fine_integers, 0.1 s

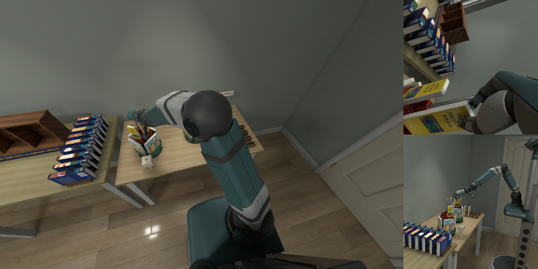R 601 411 352, 59 2 -81, 38 88 30, 0, tips 16 37 124, 16 59 125, 7 45 63. Base. Head -9 50. Camera 16 161 873, 63 -10 -77, -16 -99 0
60100,41134,35212,6202,24474,2297,6,1569,3670,12391,1583,5872,12459,663,4481,6297,0,0,0,-1577,8783

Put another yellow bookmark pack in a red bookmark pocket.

60210,41266,35155,6190,24518,2182,57,1621,5047,11910,1759,4687,12022,660,4486,6293,-2,0,-1,-1556,8783
